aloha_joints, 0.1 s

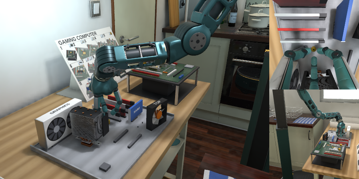R joints -11 25 61 -44 -80 -105, 529 -1 60, -6 -11 -99, -49 87 -6, 22, tips 0 -19 152, 16 10 153, -17 10 152. Torso joints 794. Base. Camera 431 759 488, 0 -91 -41, -100 0 0
[-0.198, 0.444, 1.066, -0.765, -1.390, -1.826, 0.15, 0.000, -0.019, 0.152, 0.016, 0.010, 0.153, -0.017, 0.010, 0.152, 0.794, 0.000, 0.000, 0.000]

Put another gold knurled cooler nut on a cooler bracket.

[-0.195, 0.467, 0.957, -0.778, -1.326, -1.764, 0.15, 0.000, -0.019, 0.153, 0.017, 0.009, 0.153, -0.017, 0.010, 0.152, 0.794, 0.000, 0.000, 0.000]
